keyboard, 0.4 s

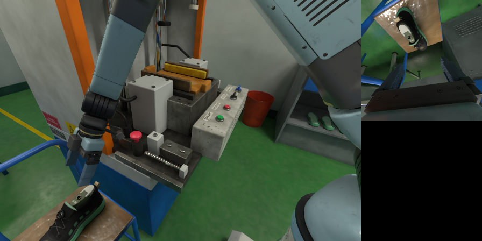R -290 412 323, -35 85 -38, 73 0 -68, 94. Camera 1173, 3 55 83, 100 -5 0

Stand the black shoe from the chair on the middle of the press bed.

> a33 f78 w1 k4 q10 j3
